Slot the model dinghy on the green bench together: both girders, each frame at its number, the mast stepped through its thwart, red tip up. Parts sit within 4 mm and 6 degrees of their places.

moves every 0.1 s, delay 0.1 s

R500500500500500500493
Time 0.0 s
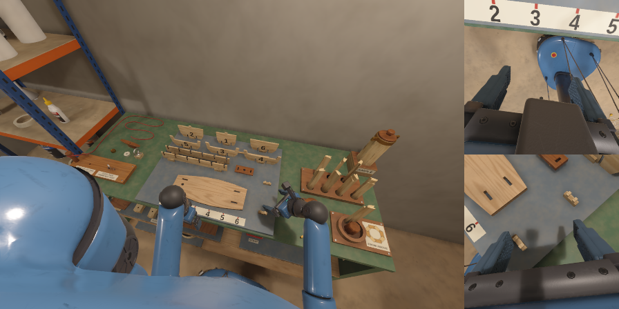C551 R547683335462575554573488567094e559655226 L457685310500600500594500467094e457651234 E520551

R497492502500499500500
R493479505501497500486
R495465509503493497500
R501456512506488491479
R511455514509485484500
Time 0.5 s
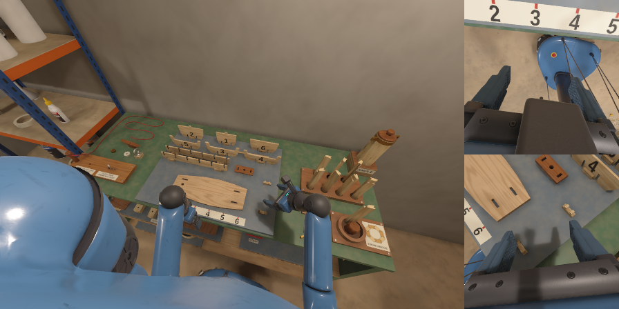C551 R546672338461575554567483572076e560654230 L457685310500600500594500467094e457651234 E520551

R523460513510484478493
R533466511510484474500
R539472509509485472493
R543477506507486471500
R546479504505486470493
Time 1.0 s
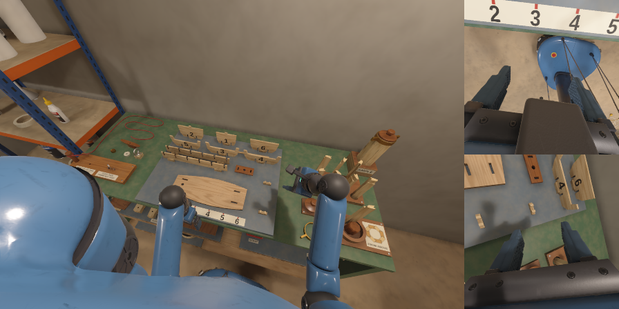C551 R561653344479579558527448581059e562652244 L457685310500600500594500467094e457651234 E520551

R548481502503486469500
R549483499501486469493
R550484495498486469500
R552484492495487469493
R553485489492487470500
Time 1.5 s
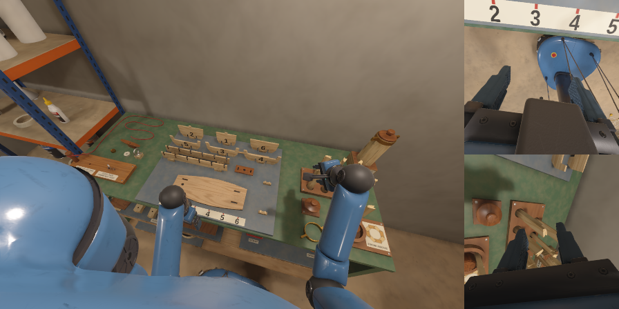C551 R591642343513580558468448579038e567649253 L457685310500600500594500467094e457651234 E520551

R553485486490487471493
R552486482487488471500
R551486479485488472493
R550486475482488474500
R549486472480489475500
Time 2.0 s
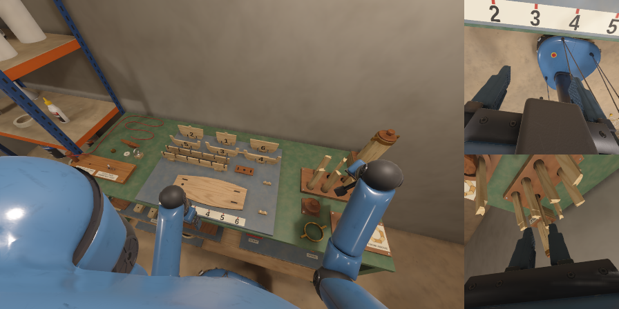C551 R617635335540579547435489575024e572648257 L457685310500600500594500467094e457651234 E520551

R547487469477489477500
R545489466475489479500
R543489464473490482500
R541489462471491484500
R538490459470491487500
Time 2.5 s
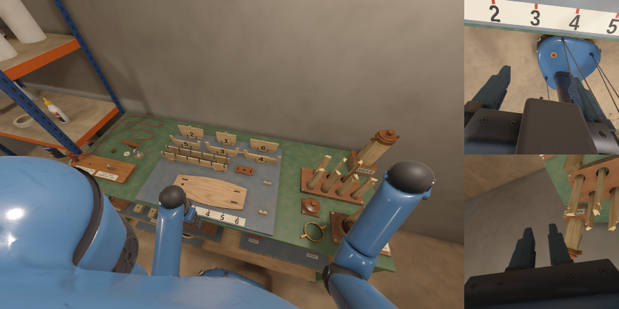C551 R642628317563574523428546551024e578646258 L457685310500600500594500467094e457651234 E520551

R534491458469492490500
R531491456468493492500
R528492455467493495500
R525494455467493498500
R522495455467494501500
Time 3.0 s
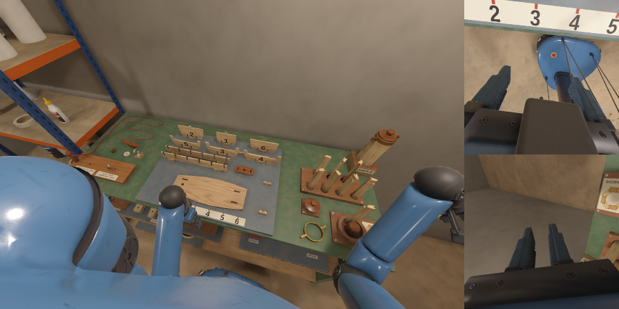C551 R660624293573567491433574503024e584644258 L457685310500600500594500467094e457651234 E520551

R519496454467495504500
R516498454467495506500
R513501455468495509500
R511503456468496512500
R508508457470496514500
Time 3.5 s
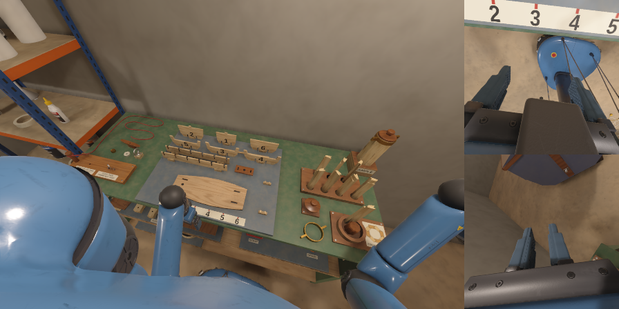C551 R670623269569560459428552455024e589644254 L457685310500600500594500467094e457651234 E520551

R506515458472497517500
R503525464476498518500
R499536473483499516500
R497538484491500512500
R495532493497500508500
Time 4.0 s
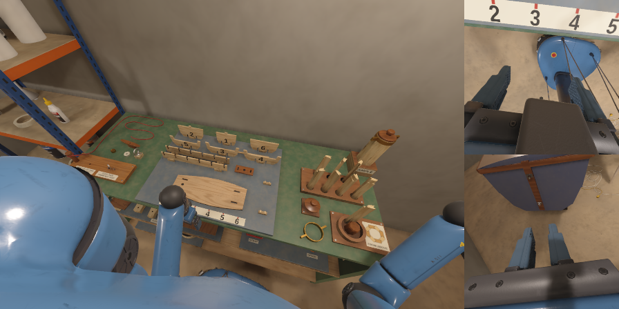C551 R672636250554555436422505438024e588647247 L457685310500600500594500467094e457651234 E520551

R496520498
R498508500501500501500
hold
hold
hold
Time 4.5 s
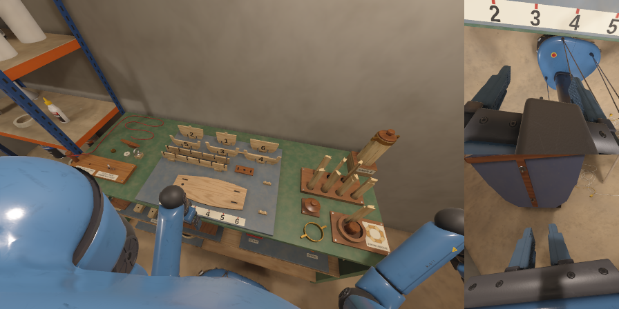C551 R671643249551557436422501438024e585649244 L457685310500600500594500467094e457651234 E520551

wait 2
B500505503
B500513507
B500523512
B501531516
B501539520
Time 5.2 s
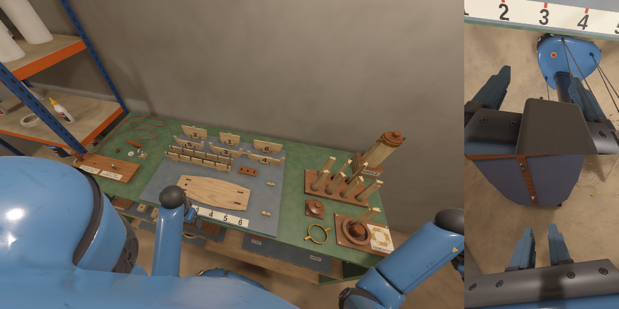C551 R670644249551558436422501438024e583649245 L456685310499600500594501467094e455651234 E520551

B500545524
B500550527
B500554529
B500557531
B499559532
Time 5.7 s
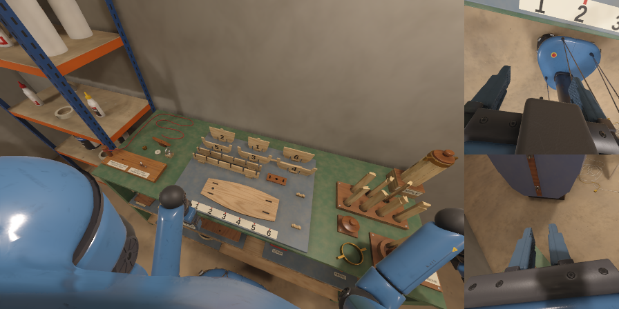C551 R671643249551557436422501438024e585649244 L457685310500600500594500467094e457651234 E520551

B499560533
B500560533
B500558531
B500555529
B500551527
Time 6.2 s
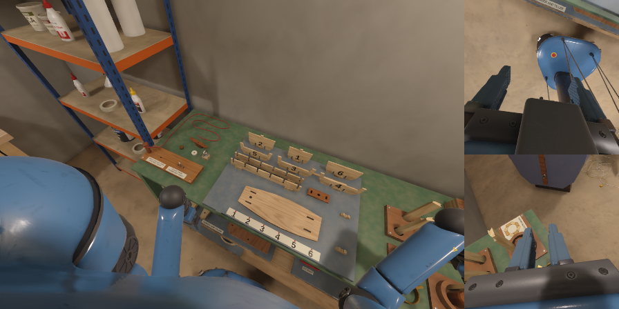C551 R671643249551557436422501438024e583648245 L458685310500600500594500467094e455651234 E520551

B500545525
B500538521
B500531517
B500523512
B500514508
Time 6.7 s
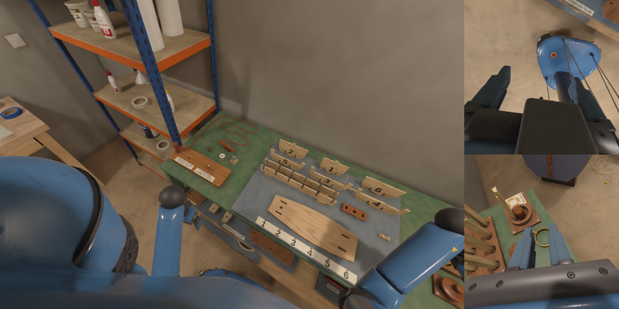C551 R671643249551557436422501438024e586648244 L458685310500600500594500467094e458651233 E520551

B501506504
B503505503
B507511507
B512521513
B517531518
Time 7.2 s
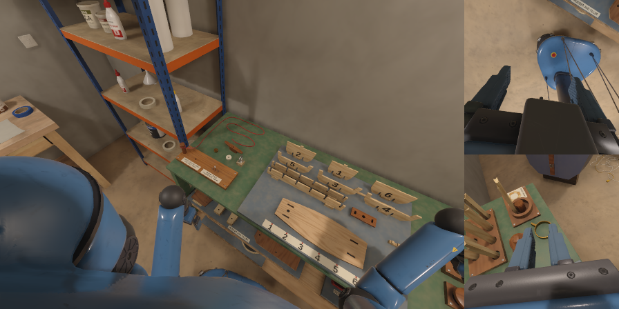C551 R670644249551558436422501438024e583649245 L457685311499600500594501467094e455651235 E520551

B522540522
B526547527
B528551531
B529554533
B531557534
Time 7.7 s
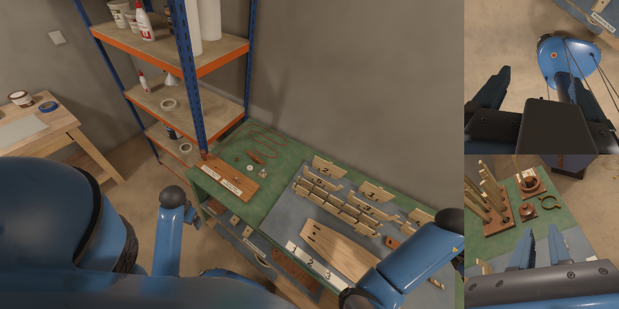C551 R671643249551557436422501438024e586648243 L457685310500600500594500467094e457651233 E520551

R500500498 B532558534
B531558535
B530556534
B529553532
B527548529
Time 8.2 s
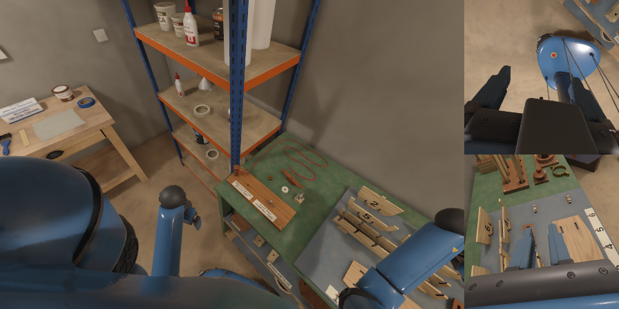C551 R671643249551557436422501438024e585649243 L457685310500600500594500467094e457651233 E520551

B523542525
B520535521
B515527517
B510518512
B505509506
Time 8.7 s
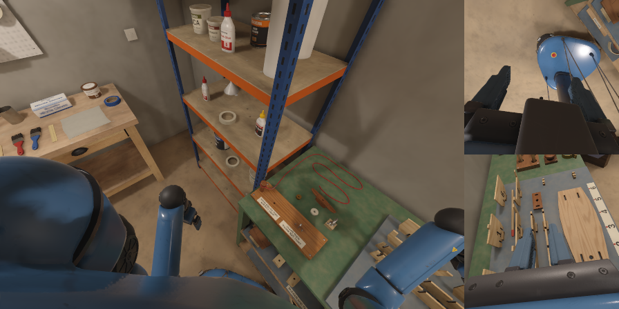C551 R671643248551557436422501438024e586648243 L458685309500600500594500467094e458651233 E520551

hold
hold
hold
hold
hold
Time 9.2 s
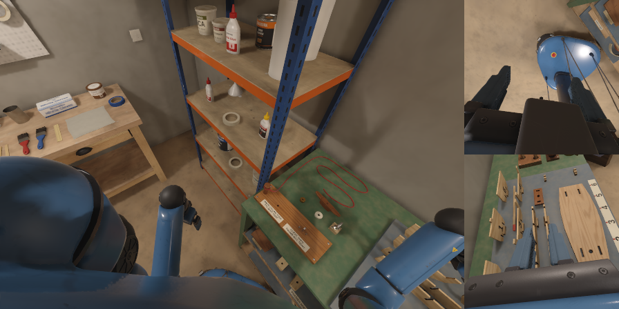C551 R670644249551558436422501438024e584649245 L457685310500600500594500467094e456651234 E520551

B500500500
E491500
E468501
E435503
E402504
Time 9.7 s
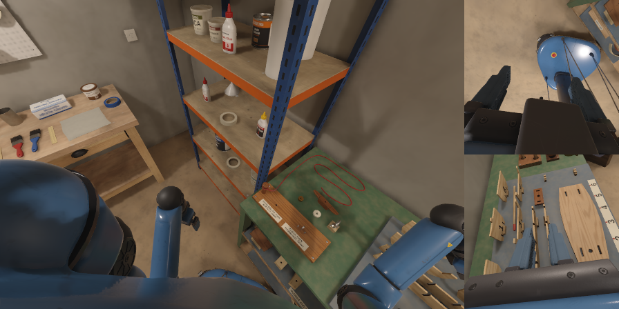C551 R670643256554557438424501435024e585649247 L454685308500600500596500471094e457651231 E517551

E377505
E364505
E364505
E379505
E406504
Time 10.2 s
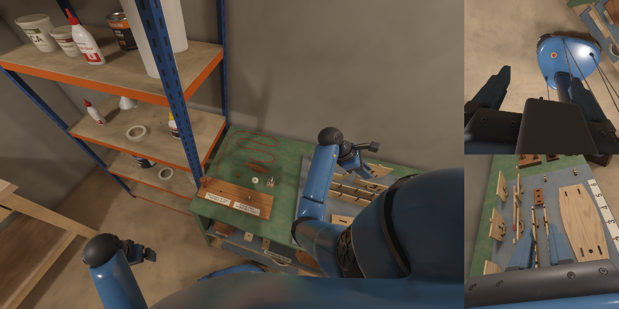C553 R623643349580557482477501403024e559648292 L418685264500600500594500533094e465650204 E481552

E442502
hold
hold
hold
hold
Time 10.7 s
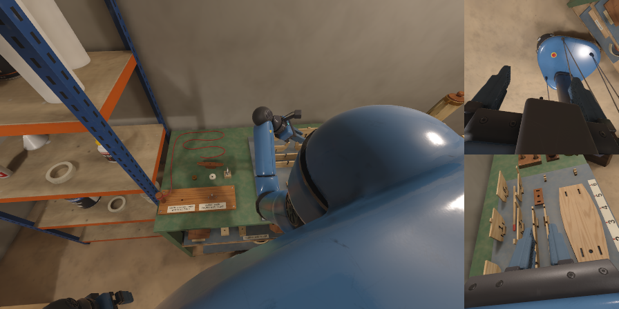C553 R578643381581557509510501401024e536648306 L412684234500600500578500562094e476650193 E462553

hold
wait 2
R500503500e500504500 L500503500e500504500
R500510500e500510500 L500510500e500510500
R500517500e500517500 L500517500e500517500
R500523500e500521499 L500523500e501520499
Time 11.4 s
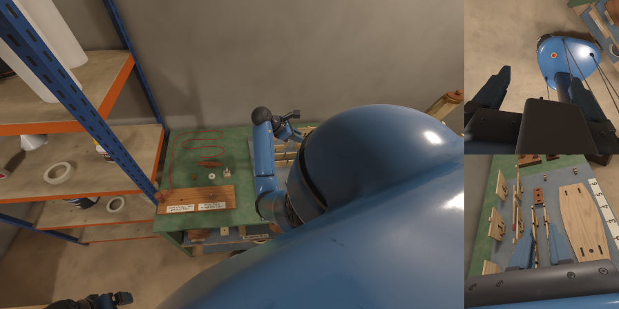C553 R577643382581557509511501401024e535648306 L412685234500600500578500562094e476650193 E462553

R500526500e500522497 L500526500e502521499
R500523500e500521499 L500523500e501520500
R500521500e500521500 L500521500e500520500
R500519499e500520500 L500519500e500520500
R500519499e500520500 L500519500e500520500
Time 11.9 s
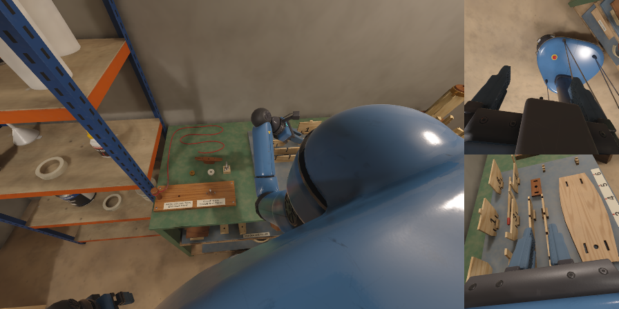C553 R577644382581557509511501401024e536649306 L412686234500600500578500562094e476651192 E462553

R500519500e500520500 L500519500e500520500
R500520500e500520500 L500520500e500520500
R500517500e500520501 L500517500e500520500
R500512500e500518503 L500512499e498520501
hold
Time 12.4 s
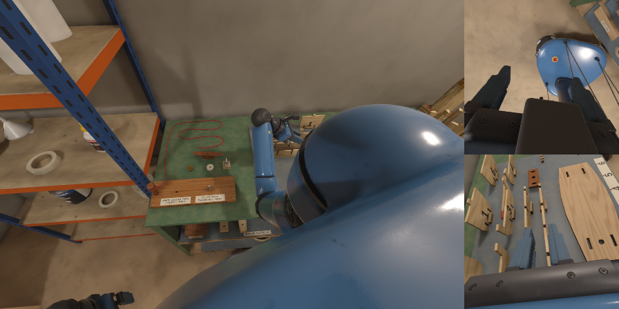C553 R577644381581557509511501401024e536648306 L412686234500600500578500562094e476650192 E462553

hold
hold
hold
hold
R505508500
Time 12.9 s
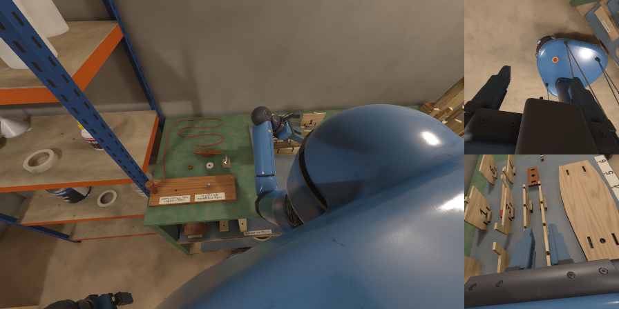C553 R577643381581557509511501401024e535648306 L411684234500600500578500562094e476650193 E462553

R510516501
R514521501500501500500
R516524501
R515526501499501500500
R512525501
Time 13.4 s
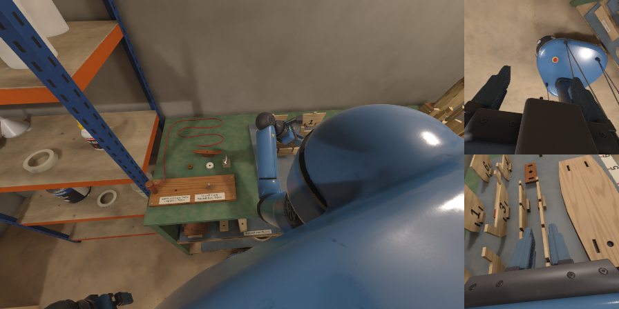C553 R583651382582557508509501400024e537649304 L412684233500600500578500562094e476650193 E462553

R507521500
R502517500
R500509500 L500500500
hold
R500500500
